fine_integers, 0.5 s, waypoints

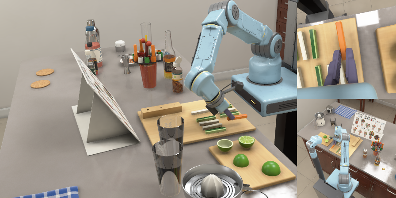R 423 410 65, -60 0 -80, -3 100 2, 11. Base. Camera 930 1490 714, -18 -89 -43, -97 23 -8
42282,40988,6541,466,-25018,-152,1117,0,0,0

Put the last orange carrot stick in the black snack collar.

48088,24306,15155,3161,-30135,-1611,707,3,-11,0
